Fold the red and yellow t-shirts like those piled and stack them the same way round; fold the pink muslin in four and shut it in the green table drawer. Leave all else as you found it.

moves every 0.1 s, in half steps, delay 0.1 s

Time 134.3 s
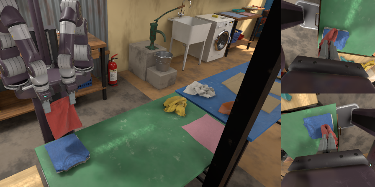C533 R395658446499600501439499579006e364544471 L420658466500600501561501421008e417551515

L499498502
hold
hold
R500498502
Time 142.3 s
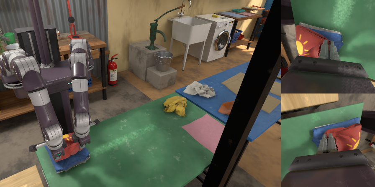C533 R409706416483596522441473576006e393593433 L435706435484596522558527423008e433602472

R504516499 L503516497498500499500
R502510500 L500510500
R500504502498500499500
hold
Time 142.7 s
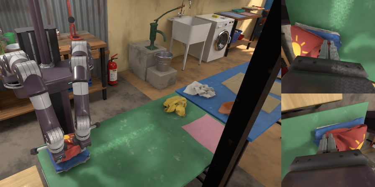C533 R410710415484596521441473576006e393597432 L435709434484597521558526423008e433605472

L500498502
hold
hold
hold
hold
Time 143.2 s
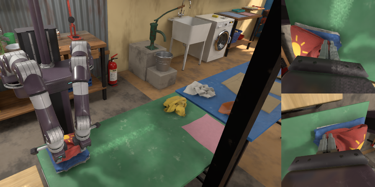C533 R410710415484597520441474577006e393597432 L436709434484597521558526423008e433606472

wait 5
R500498500500500500530 L500498502500500498528
R501498496498500499500 L504498499498500499500
R504498493495500497500 L505498495495498497500
R506496492493500496500 L506496492493498496500
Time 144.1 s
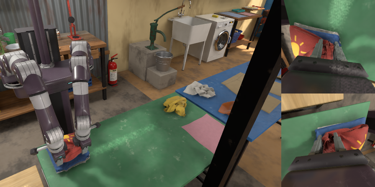C533 R410710414485597519441475577036e393597432 L436709434485597520558525423036e434605472

R506494490492500494500 L508496492492500494500
R507494488492500494500 L510496491492500494500
R509494487492500494500 L512494489492500494500
R511494487492500494500 L511494487492500494500
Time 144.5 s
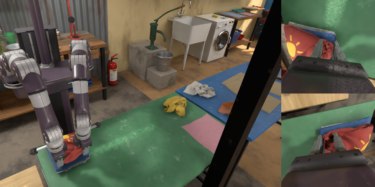C533 R412709411489598514440482578036e393595432 L438709431489598514560518422036e433604472

R511494485492500494500 L511492487492500494500
R513492485490500494500 L513490485490500494500
R513488485490500494500 L512490483490500494500
R512486483490500494500 L512486483490500492500
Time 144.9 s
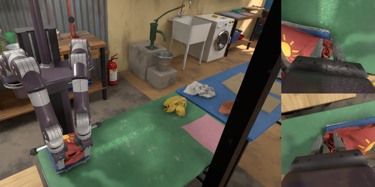C533 R415708407494599508439490579036e393594433 L441707428494599508560510421036e433602472

R514482482490500494500 L515482484492500492500
R515476484492500494500 L515476484493500496500
R513468485495500495500 L513468485493500498500
R511460485495500497500 L511460487495500497500
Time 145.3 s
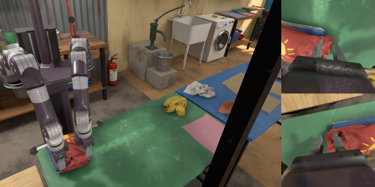C533 R418703403498600502439497579036e392591433 L444703423498600502561503421036e433600473

R506452492495500497500 L507452494497500495500
R502444501495500497500 L500444502495500495500
R496438509495500497500 L494438508495500497500
R491438513495500497500 L491438513495500497500
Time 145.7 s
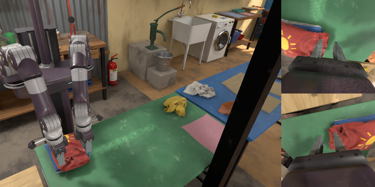C533 R419692402501600498439502579036e390583436 L445692422501600498561498421036e433592475

R491450513497500497500 L491450513497500497500
R492464510 L493464512500500498500
R497480505500500500500 L496480507
hold
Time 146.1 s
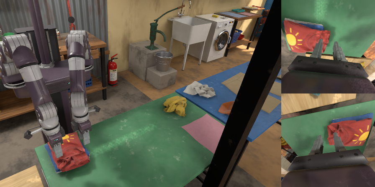C533 R418683404503600496439505579036e386573440 L444683424503600496561495421036e431582479

hold
hold
R494506510500500500524 L496506509500500500524
R489512515500500502500 L491514514500500502500
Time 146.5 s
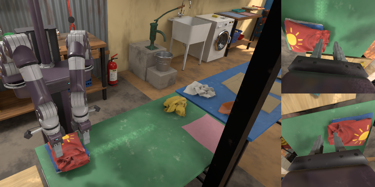C533 R418683404503600496439505579036e386573440 L444683424503600496561495421036e430581480

R488516517502500501500 L490518517
R486520520502500501500 L488518517502500501500
R486522520503502503500 L488520517503500503500
R486520520 L488520519503500503500
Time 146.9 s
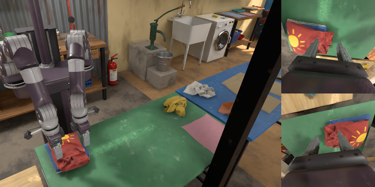C533 R415687408501600498439503579060e386574440 L441687427502600498561497421060e430582480

R488518519502500501500 L488518517502500501500
R489514515502500501500 L489516515502500501500
R494506510
R497500505
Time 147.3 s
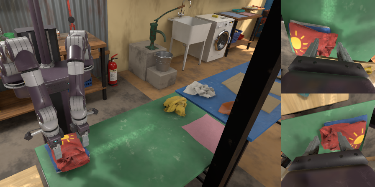C533 R412691411500600500440500580060e387575439 L439691431500600500561500421060e429584479

L499498502
R500498502
R500498502
hold
R499500502500500500494 L500500502500500500494
R496504507 L499506504
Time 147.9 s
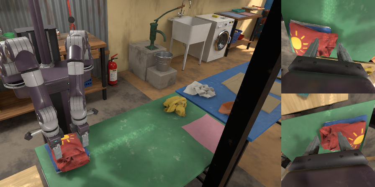C533 R412691411500600500440500580060e387576439 L439691431500600500561500421060e429584479

R493512514 L495514505
R490520519 L493522506
R487524522 L493528504
R488526519500498500500 L493532504
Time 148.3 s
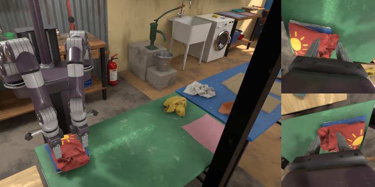C533 R411694413500600500440500580054e388577439 L438695431500600500561500421054e429586478

R490528517 L495532505
R493528512 L497530503
R496528509 L497530503
R498528507 L499528502
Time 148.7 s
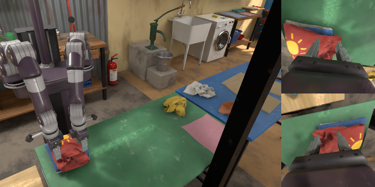C533 R409701416500600500439500579054e389580438 L437702432500600500561500421054e429591476

R497528505 L499530502
R497526503 L499528502
R499524502 L499526502
R499520504 L499522502
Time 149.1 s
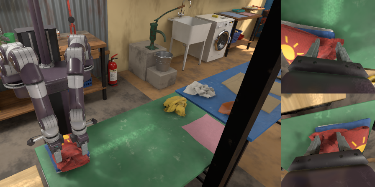C533 R408707417500600500439500579054e391586437 L436709432500600500561500421054e429596474

R499514504 L500514502
R500506502 L500506502
L500502502
hold
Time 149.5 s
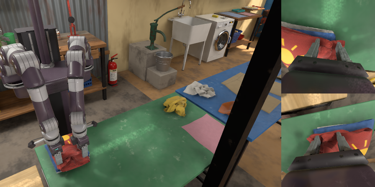C533 R408711417500600500439500579054e392589436 L436713432500600500561500421054e429599474

hold
hold
R499500502500500500490 L500500502500500500460
R499500502500500500490 L499500502500500500490
R500498502500500500490 L500498502500500498490
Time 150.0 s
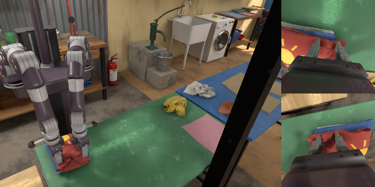C533 R408711417500600500439500579044e392589436 L436713432500600500561501421036e429600474

R500498502500500498490 L500498502500500498490
R500498500500500498490 L499500502498500500490
R498498500500500500490 L499500502498500500490
R500498502500500500490 L500498502500500500490
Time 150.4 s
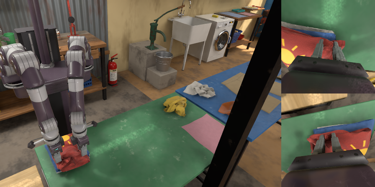C533 R408711417500600500439500579025e391589436 L436713432500600500561500421024e429599474

R500500502500500500490 L500498502500500500490
R500500502500500500493 L500500502500500500490
R500498502498500500493 L500500502500500500493
R500498502498500500493 L500500502500500500493
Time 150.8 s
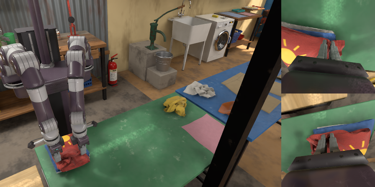C533 R408711417500600501439500579015e391589436 L436713432500600500561500421006e429599474

hold
hold
hold
L500500500500500500490
hold
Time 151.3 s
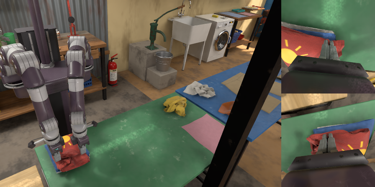C533 R408711417500600500439500579007e392589436 L436713432500600500561500421006e429599474

hold
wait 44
L500500502
R500494498 L500496502
R503488495 L500492502
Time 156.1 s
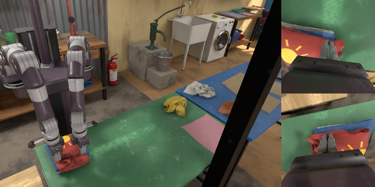C533 R408711417500600500439500579007e392589436 L436712432500600500561501421005e429599474

R504486491 L502490500500500498500
R505488488 L504490499
R505492488 L504492499
R503494489 L504494501
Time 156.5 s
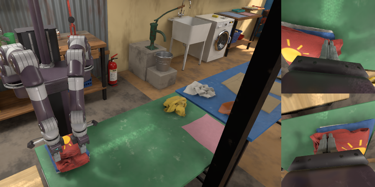C533 R409708415500600500439500579007e391587436 L437711431500600500561500421004e429598474

R503496487 L506496501
R505500486 L506498501
R503502487 L506498499
R502502489 L506498499
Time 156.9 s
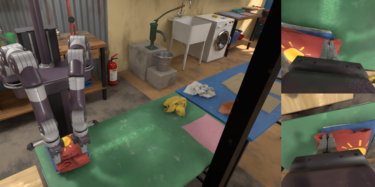C533 R410708411500600500439500579007e390588435 L438710431500600500561500421003e430598474

hold
hold
hold
hold
R500498500500500500529 L500500502500500500533
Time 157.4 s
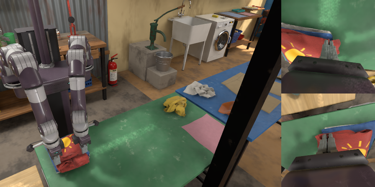C533 R410709410500600500439500579007e390589434 L439710431500600500561500421003e430598474

R501498498 L502498500
R505496495 L505496497
R509494494 L506496492
R508494492 L508494490498500500500
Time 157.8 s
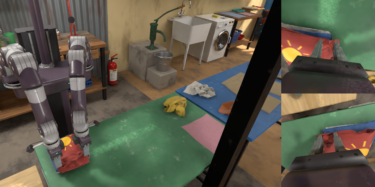C533 R411708409500600500439500579036e390589434 L440710430500600500561500421036e431598474

R508494490 L510494489
R509494487 L512492489
R511490487 L511488487
R510486489 L509486487
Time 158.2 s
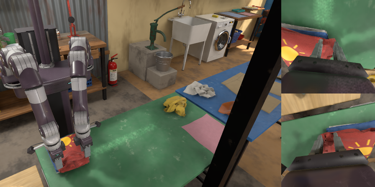C533 R413707406500600500439500579036e391590433 L442709427500600500561500420036e432599474

R510484491 L508482492
R509478494 L506476492
R507470496 L505470495
R504464499 L502464500
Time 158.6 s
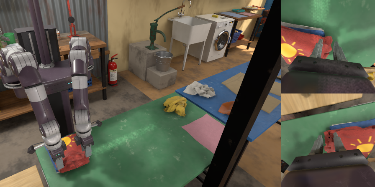C533 R416703404500600500439500579036e390589433 L444704424500600499561500421036e433598474

R501462504 L497460505
R495456512 L491454513
R488456519 L485452522
R488462519 L485458522
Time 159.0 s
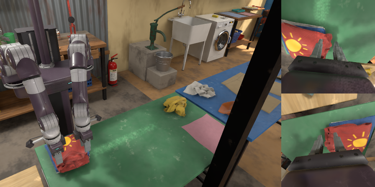C533 R415694405500600500439500579036e389582436 L443695426500600499561499421036e432591476

R492472516 L488470519
R496486509 L495484512
hold
hold
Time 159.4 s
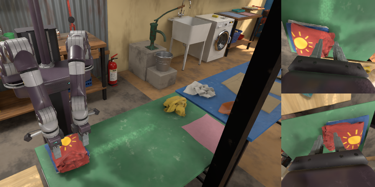C533 R414690408500600500439500579036e387576438 L441690429500600499561499421036e430584479

hold
hold
R491500514500500500514 L491500514500500500514
R484504528 L481502525
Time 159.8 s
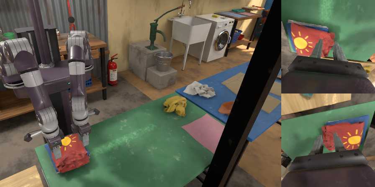C533 R414690408500600500439500579039e387576438 L441690429500600499561500421037e430584479

R475506543 L470506538
R469510553 L463510550
R468514555 L463512552502500500500
R469516553 L464514548
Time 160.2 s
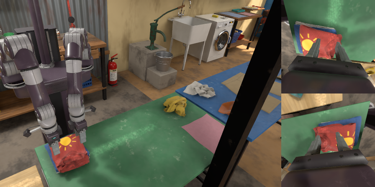C533 R408692417500600500439500579050e386574441 L434692437500600499561499421050e427581481

R469518551 L466518545
R469520549 L466520547
R471522542 L469522542500500502500
R476524537 L475526535
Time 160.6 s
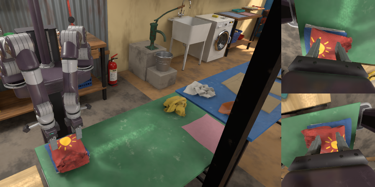C533 R401697428500600500439500579050e386573443 L426696447501600500561500421050e423579483

R485528524 L485530524
R491530513 L491534514
R496534507 L494538508
R496536507 L496540507
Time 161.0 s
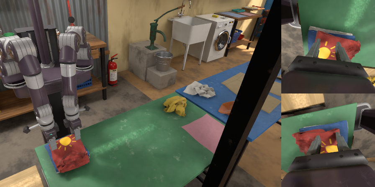C533 R398704432500600500439500579050e388577442 L423704452500600500561500421050e421582482

R497530505 L497534505
R499520504 L499524502
R499510504 L500512502
Re510502491
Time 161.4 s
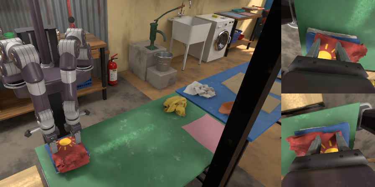C533 R397710433500600500439500579050e390583441 L423711452500600500561500421050e421588479

hold
hold
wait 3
L499502502
R500502500
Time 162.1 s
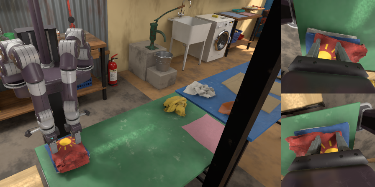C533 R397710433500600500439500579050e391584440 L423711452500600500561500421050e421589479

hold
R499500502
hold
R499502502 L500502502
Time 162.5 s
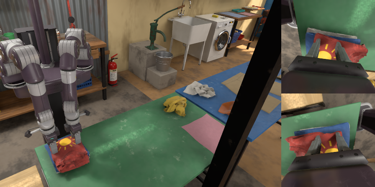C533 R398710433500600500439500579050e391584440 L423711452500600500561500421050e421589479

hold
hold
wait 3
R499502502 L501502504
hold
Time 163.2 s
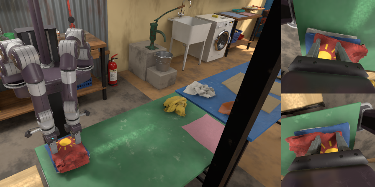C533 R397710433500600500439500579050e391584440 L423711452500600500561500421050e421589479

hold
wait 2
R500496502500502500540 L499494502500500500540
R501488504 L499486502
R499478504 L500474502
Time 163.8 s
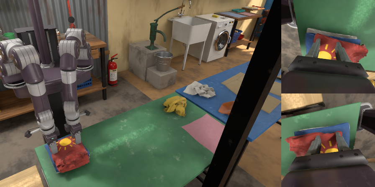C533 R397710433500600500440500580059e391584440 L423711452500600500561500421059e421589479

R500466502 L500462500
R502456500498500500500 L502452501
R502448500 L504442499
R506434492 L512430497
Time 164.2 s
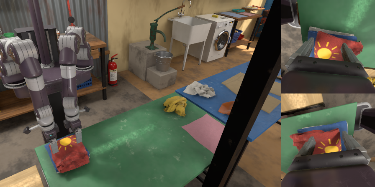C533 R398703433500600500440500580090e389578442 L423703452500600500561500421090e421583482

R511422487 L519422493
R511422487 L521424493
R511432487 L519434495
R507460494 L512460497
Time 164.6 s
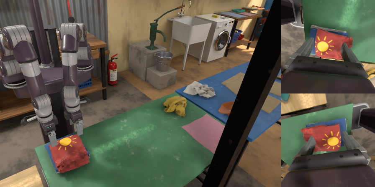C533 R400688430500600499440501580090e383565448 L426688450500600500561500421090e422571488

hold
hold
hold
L499498502500500498500
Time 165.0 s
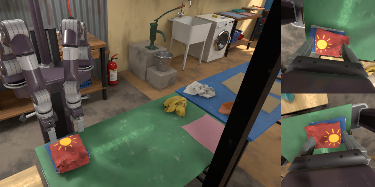C533 R401683429500600500440500580090e381562450 L428683450500600500561500421090e423568490

R499498502 L499498502
hold
hold
hold
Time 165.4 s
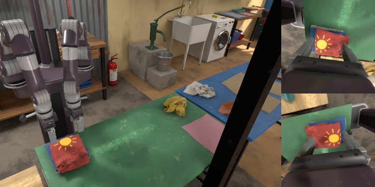C533 R400683429500600500440500580090e381562450 L428683450500600500561500421090e423568490

hold
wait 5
R495506505498500499460 L495506505498500499460
R492514510495500497460 L490514511495500497460
R489518515495500495467 L487518513493500496470
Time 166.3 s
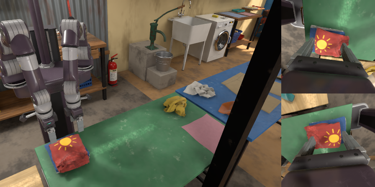C533 R400683429500600499440501580075e381562449 L427683450501600500561499421072e422568490

R493520520494500491500 L485518514493500496500
R493522522494498491500 L485520514493500496500
R485524516491498496500 L485524516490500494500
R479530517488500495500 L481530517488500493500
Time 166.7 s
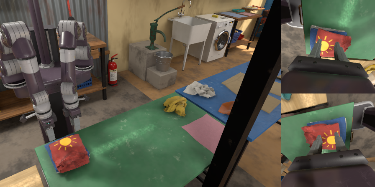C533 R398688433506600495439508579042e382564449 L424688453505600495561493421042e420570490

R481534523486500493500 L478534520487500491500
R483532523486500491500 L478534522487500491500
R486530526487500489500 L479534524488500493500
R485530524487500491500 L481534523488500493500
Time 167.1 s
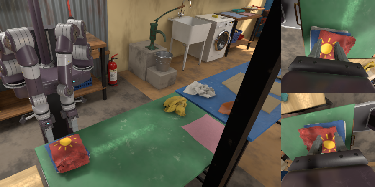C533 R394696437511598486440518578042e385570449 L420696456511598486560482422042e414575494

R488530519487500491500 L486532518487500491500
R493528512488500493500 L493530512488500493500
R496526507492500494500 L496528507493500496500
R499526502 L499528504e497528503
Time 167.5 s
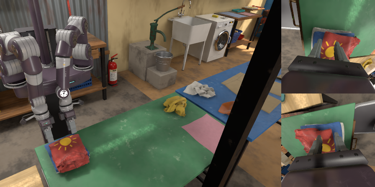C533 R392702440518596477442529576042e389579448 L417703459517596477558471424042e411586505

R502524500 L502526501
R503522497 L503522497
R503516495 L503516497e501514487
R501510498 L503512497
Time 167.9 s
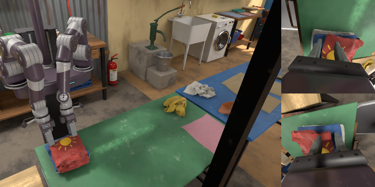C533 R392708440520595476442531576042e391586447 L417709459518595476558470424042e411592504

R501504498 L501506498
Re540514468
Re540512470 L500498502
R500498502
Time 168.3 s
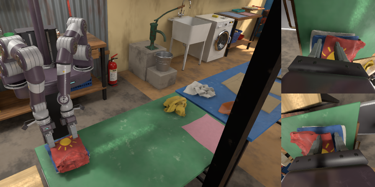C533 R393710439519595476442531576042e391587446 L418711458518595476558470424042e411593503

R500498502498500500460 L500498500498500500460
R500500502498500500460 L498500500498500500460
R499502502500500500470 L499504502500500500469
R499502502 L501506504
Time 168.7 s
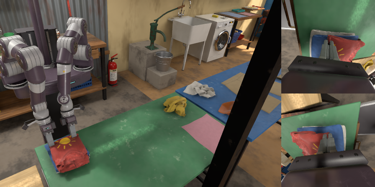C533 R393710439519595475442531575005e391587446 L418711458518595475558469424005e411593503

hold
hold
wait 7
R497500505 L498502507
R496500507 L494502510e496500499
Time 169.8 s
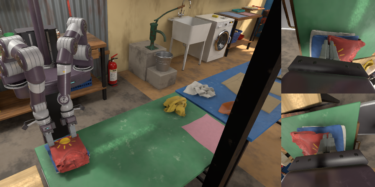C533 R393710439520595475442531575005e391588446 L418711458518595475558469424005e411594503

R493500512 L493500514e494498499
R489500515e500502502 L492500516e494496499
R488498517e497502503 L490500519e492496502
R488498517e497500503 L488500519e493496504
